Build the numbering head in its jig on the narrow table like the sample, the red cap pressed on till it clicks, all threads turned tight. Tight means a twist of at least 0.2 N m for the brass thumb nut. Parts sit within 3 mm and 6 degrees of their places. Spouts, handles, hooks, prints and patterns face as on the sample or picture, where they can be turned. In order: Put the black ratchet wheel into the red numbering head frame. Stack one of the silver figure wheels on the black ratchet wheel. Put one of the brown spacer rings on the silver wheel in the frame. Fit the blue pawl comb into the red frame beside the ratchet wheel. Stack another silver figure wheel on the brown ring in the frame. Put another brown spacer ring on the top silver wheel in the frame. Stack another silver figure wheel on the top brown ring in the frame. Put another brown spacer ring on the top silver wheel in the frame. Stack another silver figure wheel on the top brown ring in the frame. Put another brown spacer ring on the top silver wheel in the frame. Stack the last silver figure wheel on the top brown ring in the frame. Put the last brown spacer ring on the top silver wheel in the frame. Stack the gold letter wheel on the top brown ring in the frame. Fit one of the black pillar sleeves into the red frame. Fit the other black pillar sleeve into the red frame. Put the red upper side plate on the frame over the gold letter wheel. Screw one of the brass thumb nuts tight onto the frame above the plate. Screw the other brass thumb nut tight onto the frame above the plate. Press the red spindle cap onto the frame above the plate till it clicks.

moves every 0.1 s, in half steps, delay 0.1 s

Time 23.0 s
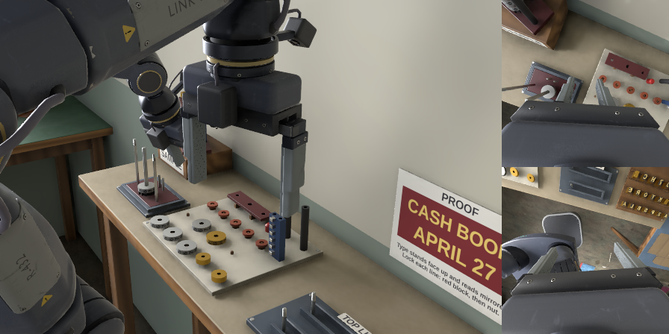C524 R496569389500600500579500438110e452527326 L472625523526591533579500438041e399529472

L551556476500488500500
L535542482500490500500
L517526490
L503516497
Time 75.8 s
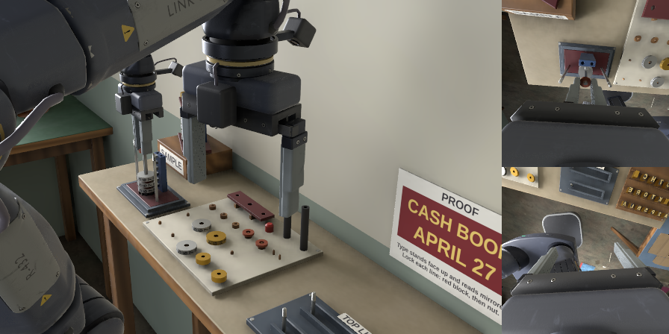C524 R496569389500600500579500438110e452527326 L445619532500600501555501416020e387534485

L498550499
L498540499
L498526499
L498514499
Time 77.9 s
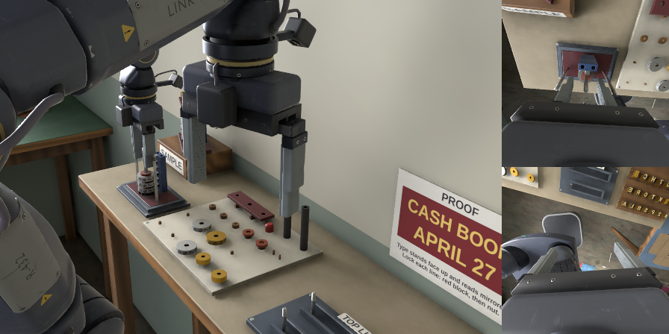C524 R496569389500600500579500438110e452527326 L445618532500600501555501416045e387533484

L539432453
L557466435498500499500
L567506426
L564538427
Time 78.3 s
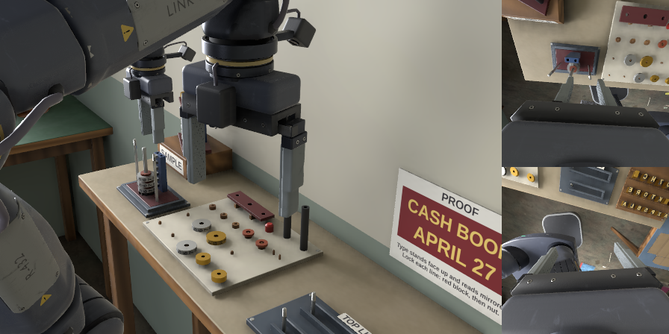C524 R496569389500600500579500438110e452527326 L453607524500600500555500416045e389531480

L557558435
L550572441
L546578445
L543580448
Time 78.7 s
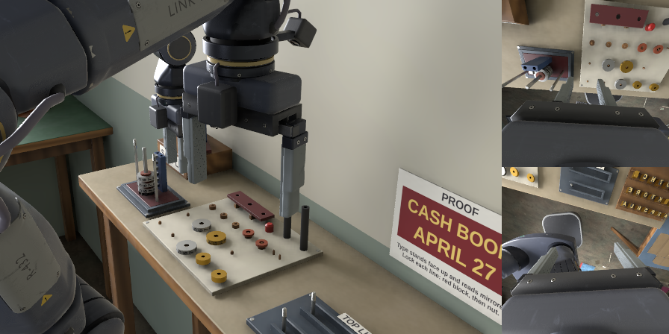C524 R496569389500600500579500438110e452527326 L467620508500600500555500416045e401534479

L538572455
L530558463
L519542475
L506526490
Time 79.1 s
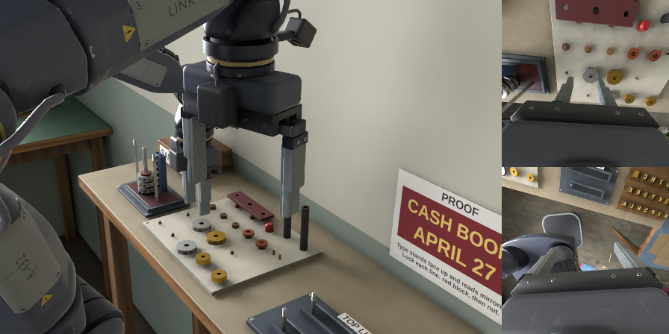C524 R496570389500600500579500438110e452527326 L475635499500600500555500416045e410539478

L501512498
hold
hold
L498498499
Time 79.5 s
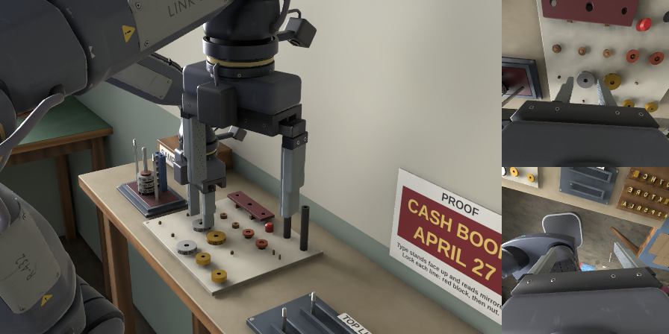C524 R496569389500600500579500438110e452527326 L476638499500600500555500416045e410540479

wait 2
L498506499
L498514499
L498516499
L496512498
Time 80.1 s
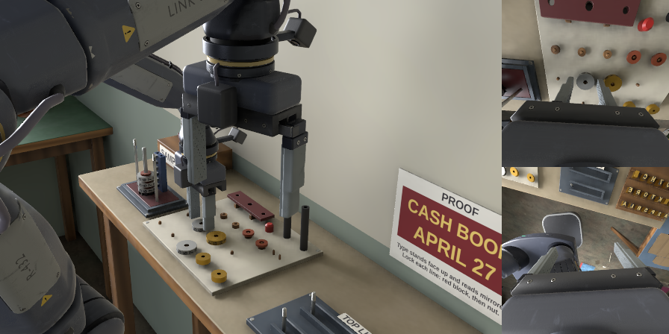C524 R496570389500600500579500438110e452527326 L476640499500600500555500416045e411541479

L496506498
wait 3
L498498499500500500460
L498498499500500500460
L498498499500500500460
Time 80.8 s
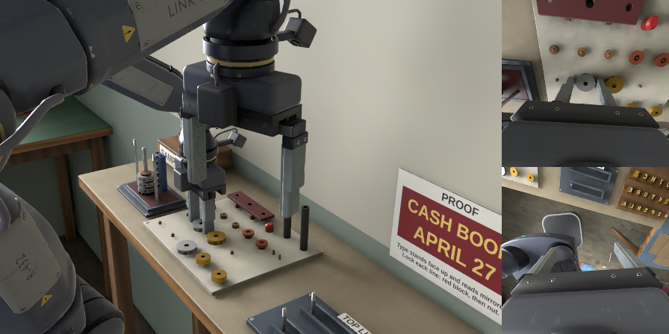C524 R496569389500600500579500438110e452527326 L475641499500600500555500416045e412541479

hold
L498500499500500500464
hold
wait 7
L497486501
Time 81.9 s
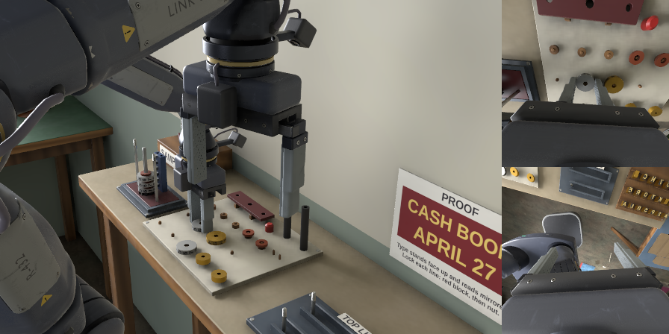C524 R496570389500600500579500438110e452527326 L475641499500600500555500416035e412541479

L493470506
L481450520
L466434536
L455420546
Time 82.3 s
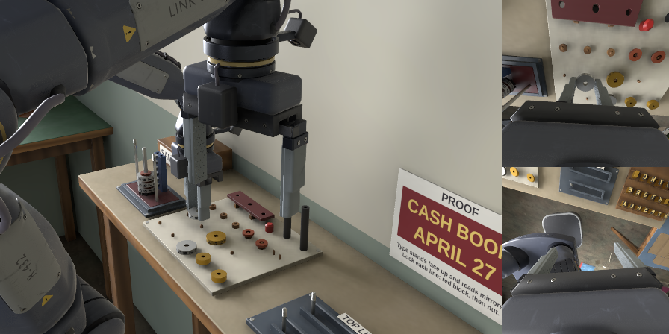C524 R496570389500600500579500438110e452527326 L472632503500600500555500416035e406537479

L451414551
L449416550
L448420552
L443434561
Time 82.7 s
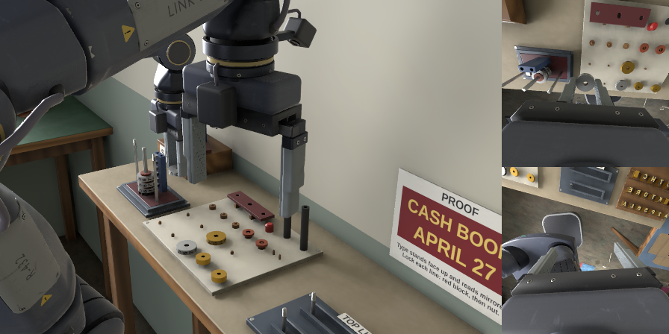C524 R496569389500600500579500438110e452527326 L461614514500600500555500416035e395532479

L435454569
L433482570
L439500566
L454512548
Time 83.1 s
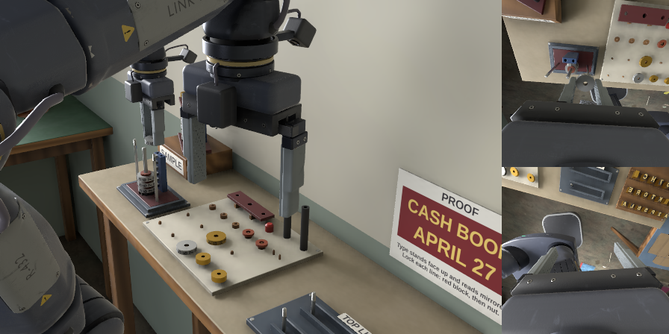C524 R496569389500600500579500438110e452527326 L448609528500600499555500416035e388532482

L473514528
L487514510
L496512500
L499508497
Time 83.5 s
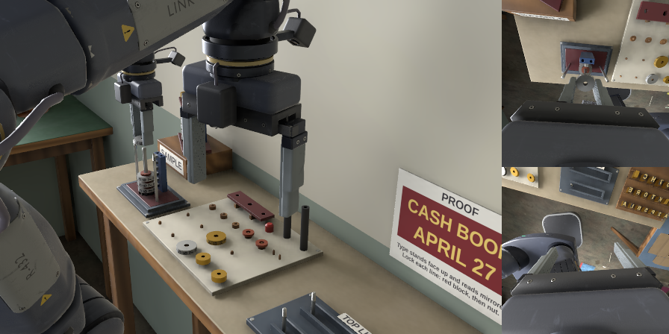C524 R496569389500600500579500438110e452527326 L445612532500600500555500416035e387533484

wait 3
L498498499
hold
hold
L498504499
L498514499
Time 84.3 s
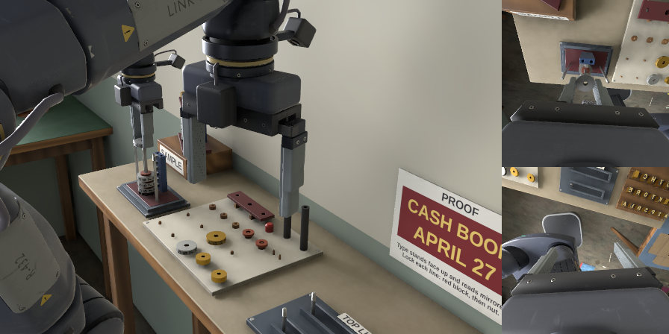C524 R496569389500600500579500438110e452527326 L445612532500600500555500416035e387533484

L498528499
L498540499
L498552499
L498554499
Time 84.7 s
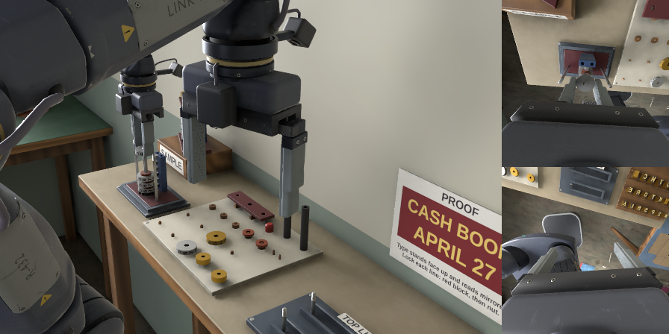C524 R496569389500600500579500438110e452527326 L445620532500600500555500416035e388535486

L498540499
L498524499
hold
hold
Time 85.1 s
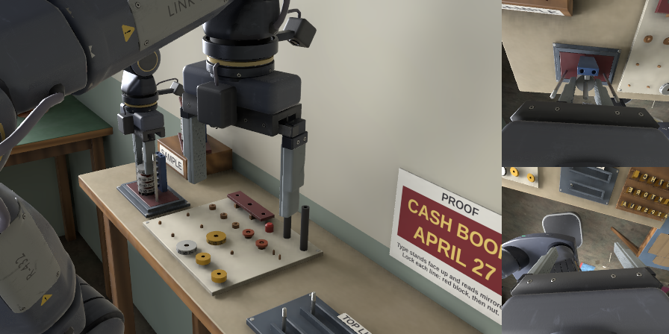C524 R496569389500600500579500438110e452527326 L445627532500600500555500416035e389536487

hold
L498498499500500500510
L498498499500500500506
hold
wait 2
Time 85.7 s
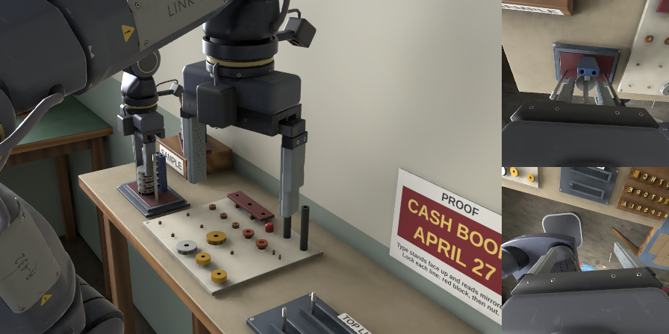C524 R496569389500600500579500438110e452527326 L445627532500600500555500416042e389536487

hold
L499492497
L499478497500502500500
L501454498500506500500
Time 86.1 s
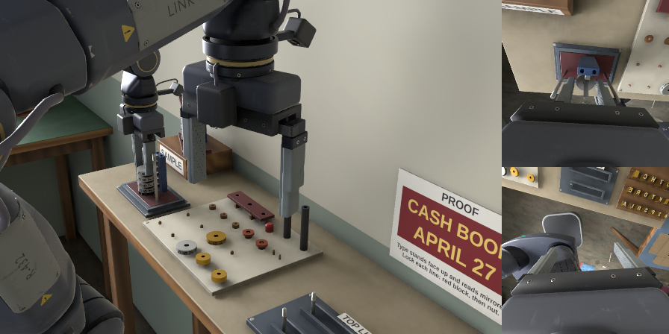C524 R496569389500600500579500438110e452527326 L445626532500600500554500416041e389536487

L501426498500508500500
L514412486500512500500
L535418467500516500500
L557448450500516500500e518496488
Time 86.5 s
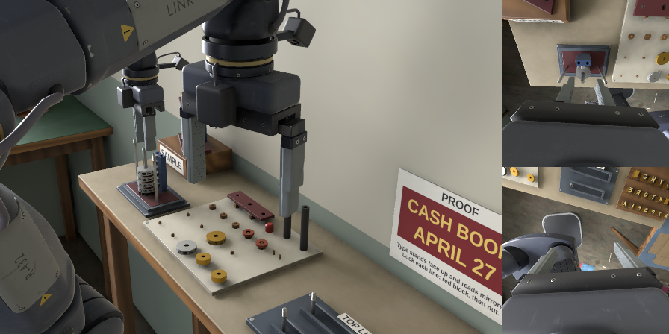C524 R496569389500600500579500438110e452527326 L448609529500600500547500412041e388532483

L575482438500514500500
L584514433500514500500
L582534432500514500500
L577548432501514498500
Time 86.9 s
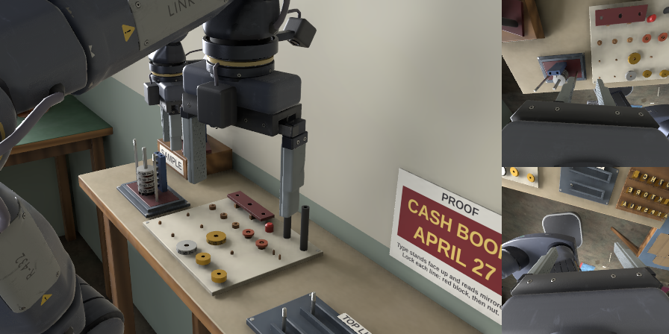C524 R496570389500600500579500438110e452527326 L466610516499600500537500407041e398535481

L573554437501512498500
L573558439500512500500
L573558439500512500500
L573556439501514498500
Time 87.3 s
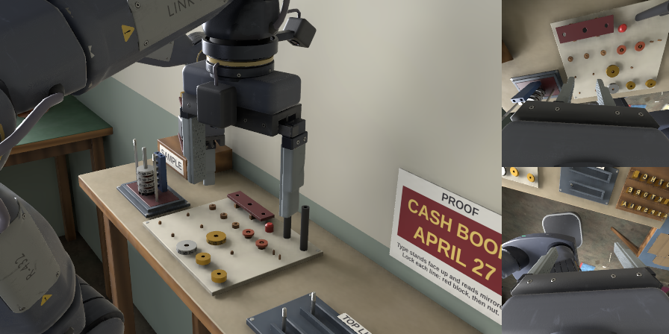C524 R496570389500600500579500438110e452527326 L482623503499600500528500404041e411541479

L570556440501514498500
L563552446500512500500
L550542458498508499500
L533530472499506497500
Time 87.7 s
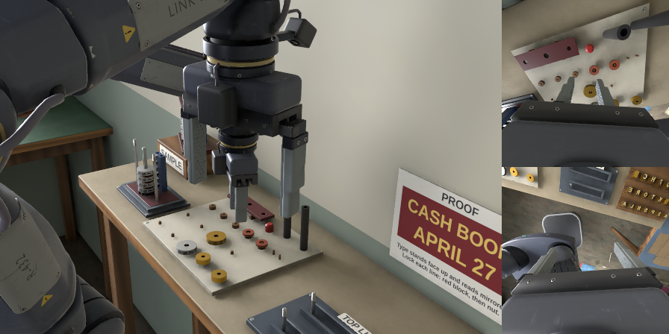C524 R497570389500600500579500438110e452527326 L496634492499600500520500402041e424549476

L513520488
L501512498
hold
hold
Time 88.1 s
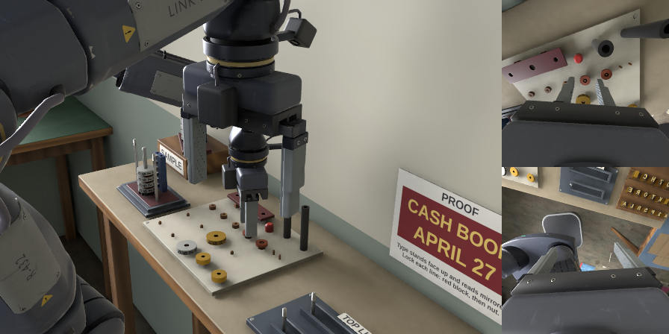C524 R496570389500600500579500438110e452527326 L498637490500600500519500402041e426551476

hold
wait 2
L496504498500500500490
L496510498
L498510499
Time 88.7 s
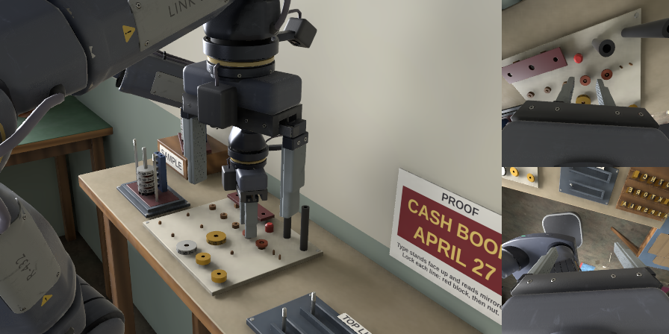C524 R496570389500600500579500438110e452527326 L498638490500600500519500402032e426551476

L497506501
L497502501
hold
hold
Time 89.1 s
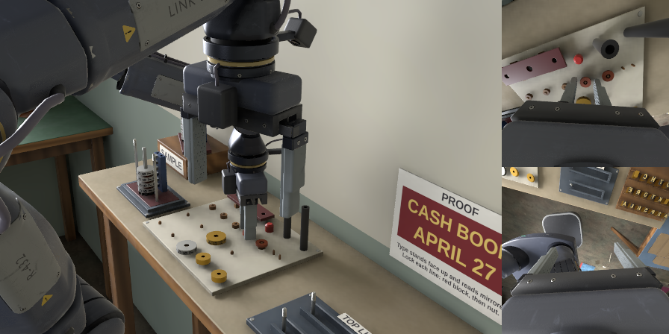C524 R496570389500600500579500438110e452527326 L498639490500600500519500402031e426552476

L498498499500500500469
hold
hold
hold
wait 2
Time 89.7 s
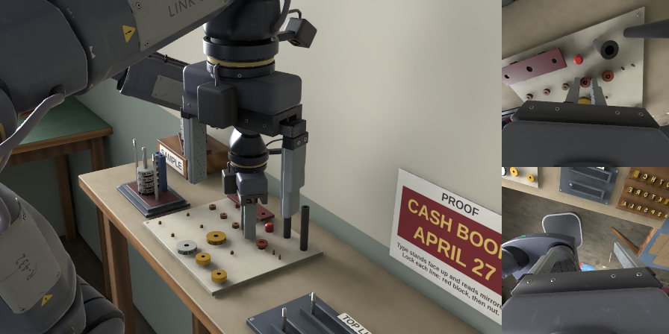C524 R496570389500600500579500438110e452527326 L498639490500600500519500402020e426552476

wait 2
L492488503500498500500
L485476509
L465464527500492500500
L446456543500488500500
L430448556500486500500
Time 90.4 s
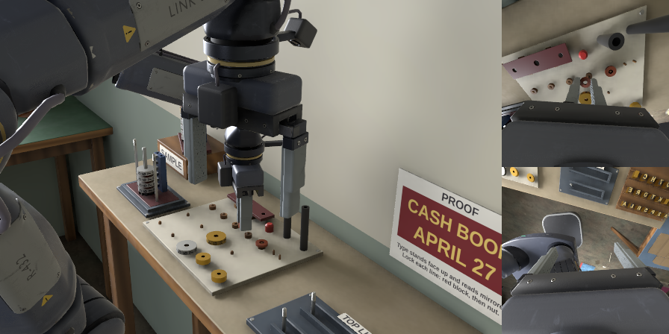C524 R497570389500600500579500438110e452527326 L493634494500600500523500403020e420547478

L424446560500484500500
L419444562500482500500
L421446561500484500500
L421446561500484500500
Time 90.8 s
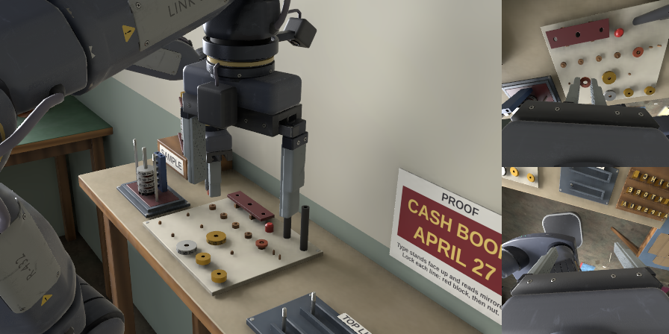C524 R496570389500600500579500438110e452527326 L477623507500600500534500406020e405538481

L420448562499482502500
L418456564499482502500
L417464565500482500500
L418476564500484500500
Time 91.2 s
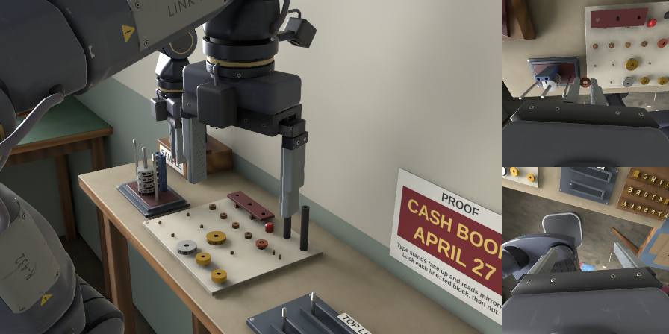C524 R496570389500600500579500438110e452527326 L460613520500600500546500411020e393533482

L425488558500486500500
L442496546500490500500
L465502527500494500500
L485508511
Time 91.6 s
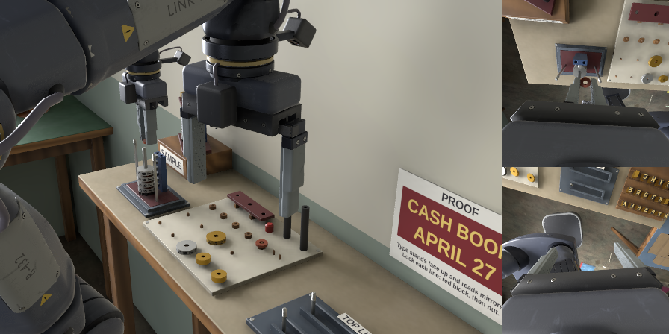C524 R496569389500600500579500438110e452527326 L446610531501600499554499416020e387533484

L493512501
hold
L498502499
hold
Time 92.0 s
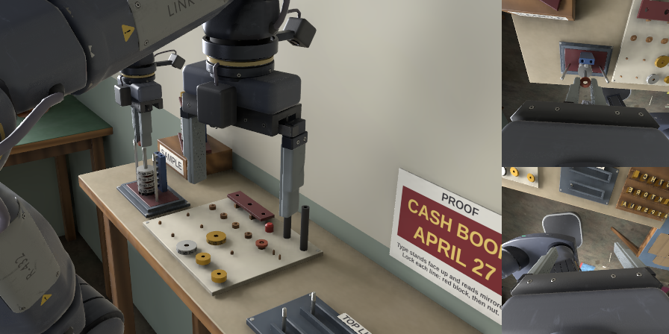C524 R496569389500600500579500438110e452527326 L445612532500600499554499416020e386533484

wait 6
L501498498
hold
L499500497
hold
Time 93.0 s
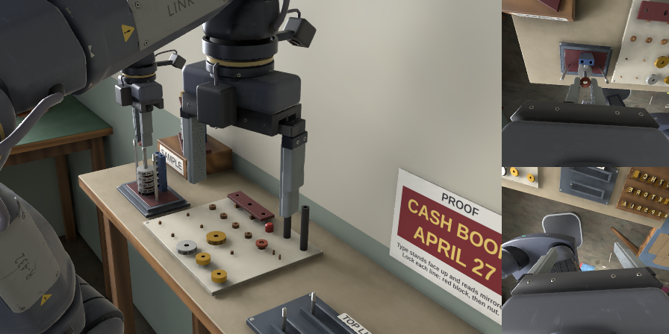C524 R496569389500600500579500438110e452527326 L445613532500600499554499416020e387533484

hold
L498504499
L498512499
L498524499
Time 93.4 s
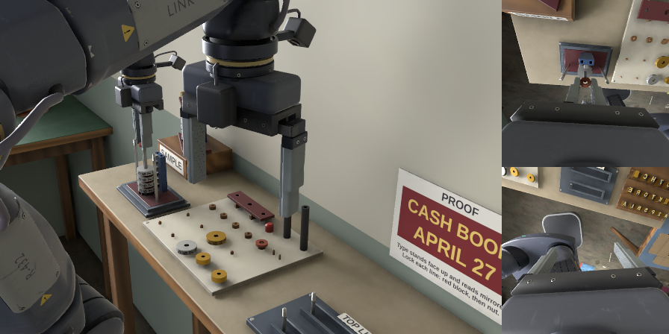C524 R496569389500600500579500438110e452527326 L445614532500600499554499416020e387533484

L496534498
L497544497
L499546497
L498534499
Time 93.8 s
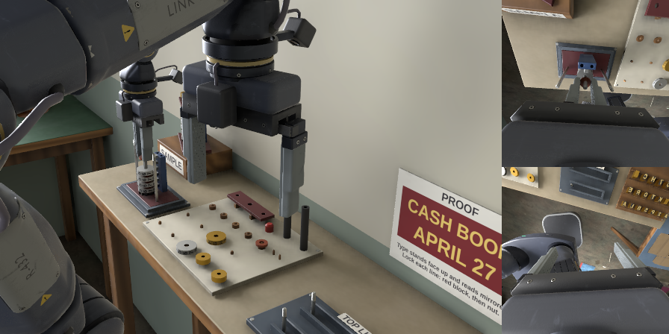C524 R496569389500600500579500438110e452527326 L445623532500600499554499416020e388535486

L498518499
hold
hold
hold
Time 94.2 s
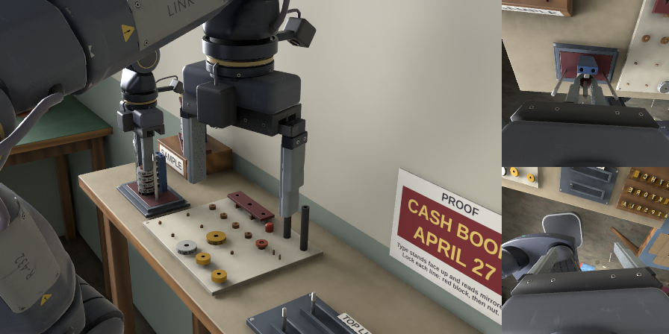C524 R496569389500600500579500438110e452527326 L445625532500600499554499416020e389536487

L499498497500500500525
hold
hold
hold
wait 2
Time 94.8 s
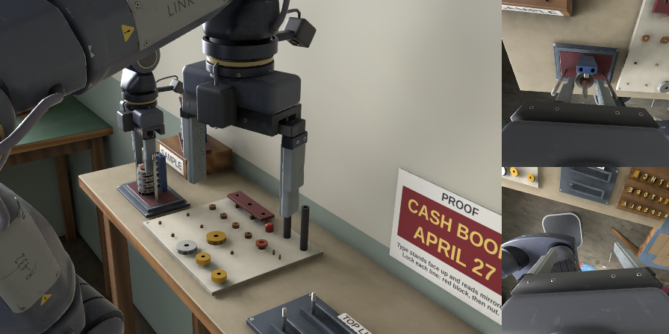C524 R496569389500600500579500438110e452527326 L445625532500600499554499416045e389536487

L493498497
L484496491
L472490478
L464486461
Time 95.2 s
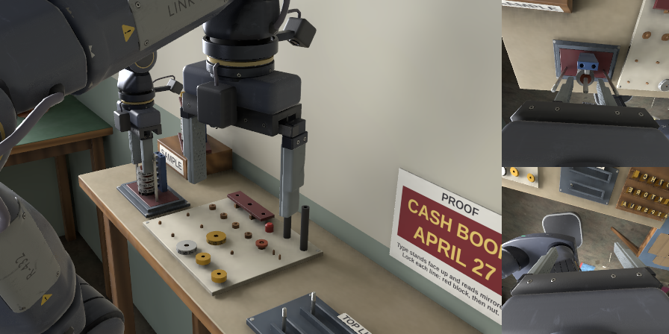C524 R496569389500600500579500438110e452527326 L442625530500600499554499416045e386534485

L477490445
L511502435502498501500
L539510425
L553514422500500500500
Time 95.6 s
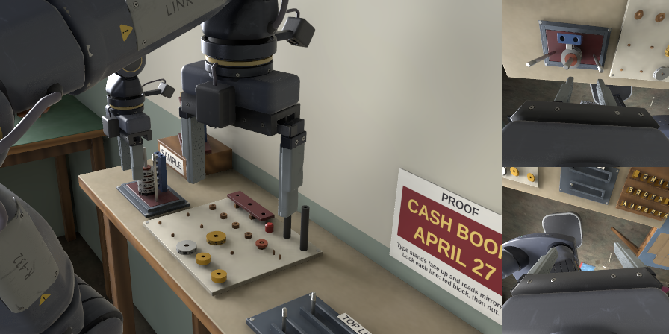C524 R496569389500600500579500438110e452527326 L443625517500600500555500417045e384529480

L558514416
L559514414e535502488
L559516414
L559520414
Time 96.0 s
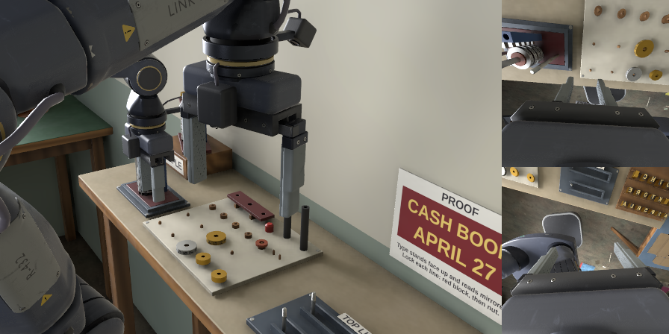C524 R496569389500600500579500438110e452527326 L456628499500600500555500416045e392530477

L555522419
L554526421
L546526435
L534524449
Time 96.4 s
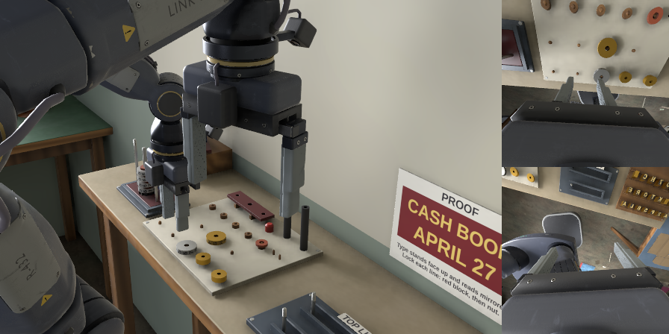C524 R496570389500600500579500438110e452527326 L468634483500600500555500416045e403532473

L520518467
L508514486
L502510496
L497504501
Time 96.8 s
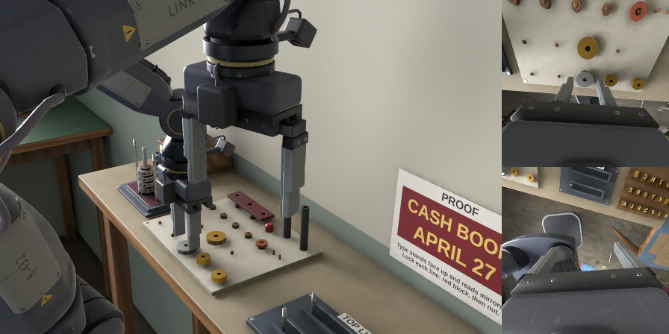C524 R496570389500600500579500438110e452527326 L471637479500600500555500416045e407533472

hold
hold
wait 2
L498506499
L498514499
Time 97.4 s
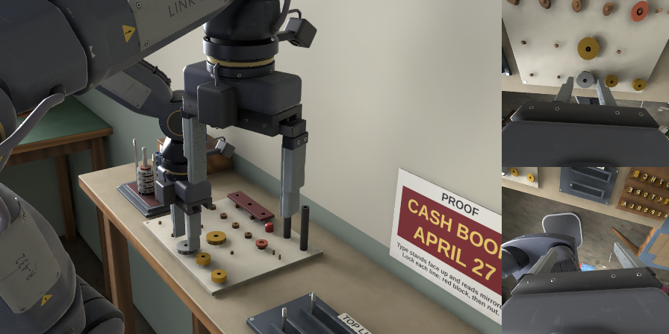C524 R496570389500600500579500438110e452527326 L471638479500600500555500416045e408533472

L496516500
L496512498
L498506499
hold
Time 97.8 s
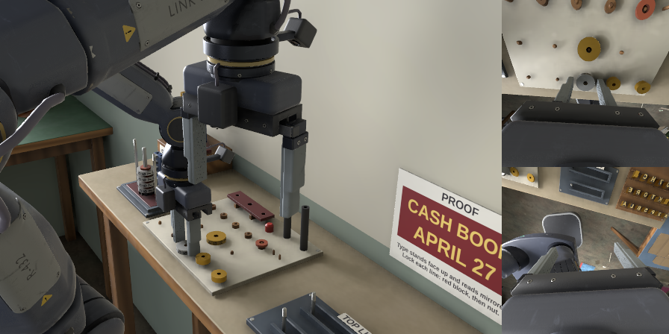C524 R496570389500600500579500438110e452527326 L471641479500600500555500416045e409534472

hold
hold
L498498499500500500460
L498498499500500500460
L498498499500500500460
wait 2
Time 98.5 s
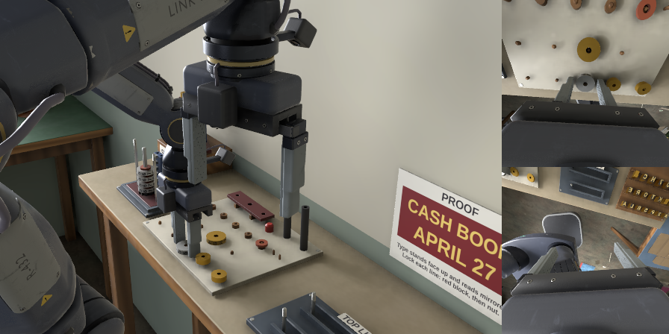C524 R496570389500600500579500438110e452527326 L471641479500600500555500416043e409534472

L498498499500500500464
hold
hold
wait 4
L495486502
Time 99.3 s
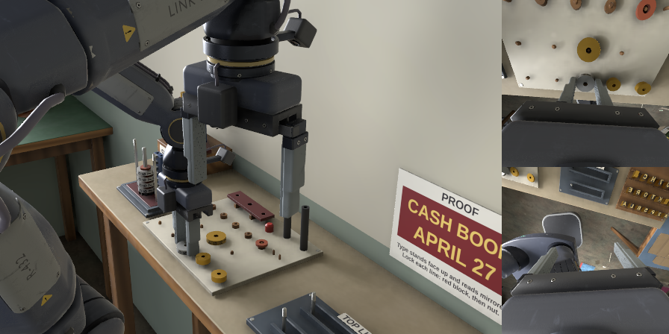C524 R496570389500600500579500438110e452527326 L471641479500600500555500416035e409534472

L492474510
L484460528
L473452550
L466442568
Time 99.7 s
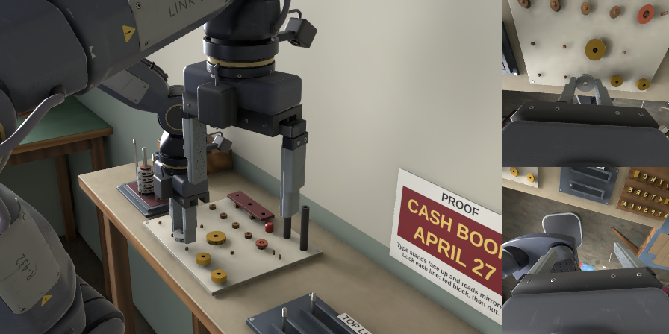C524 R496570389500600500579500438110e452527326 L468633485500600500555500416035e403532473

L463436575
L462434577
L459434578
L460436577
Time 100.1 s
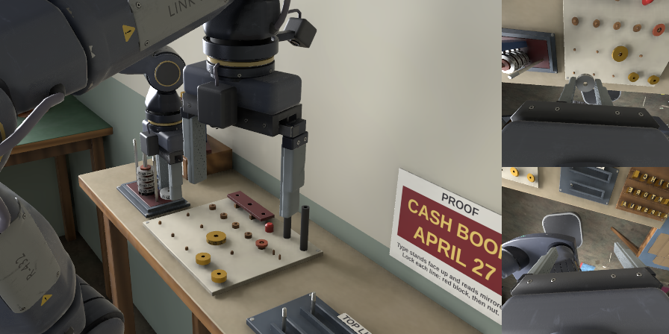C524 R496570389500600500579500438110e452527326 L460620502500600500555500416035e393529476

L462438577
L460446583
L456460586
L457482584
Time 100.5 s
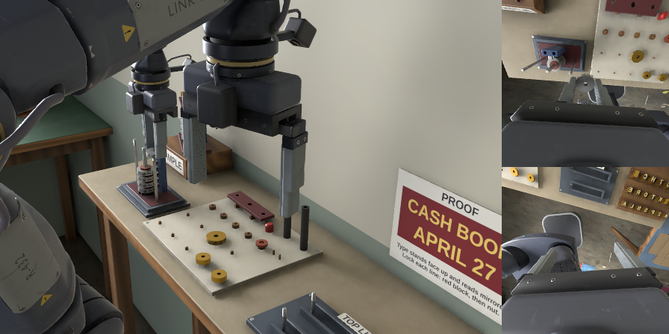C524 R496569389500600500579500438110e452527326 L451609519500600499555500416035e387530479

L463502575
L471512555
L483514532
L493512512
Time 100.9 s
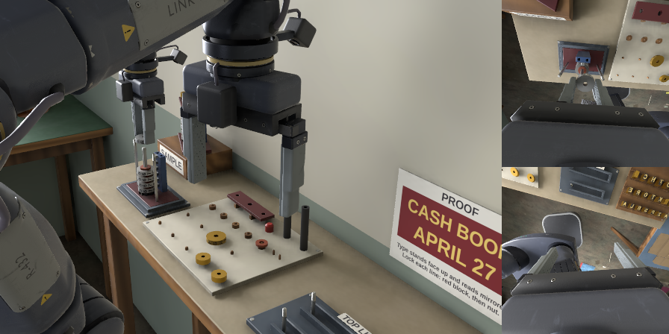C524 R496569389500600500579500438110e452527326 L445610532500600499555500416035e386533484

L497512503
hold
hold
hold
